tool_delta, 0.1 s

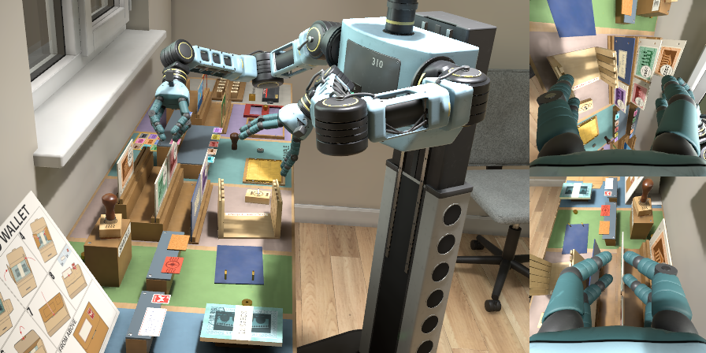R -203 563 1423, -1 67 -74, -100 0 1, 14, tips 19 -15 131, 19 15 131, -19 15 131, -19 -15 131. L 32 565 1349, -65 76 5, -76 -65 0, 112, tips 19 66 131, 19 -66 131, -19 -66 131, -19 66 131. Base. Camera 795, 2 42 90, 100 -6 0

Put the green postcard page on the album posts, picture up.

R498509497498499502499t500500500i500500500m500500500r500500500 L520492488504519505500t500500500r500500500 B500500500
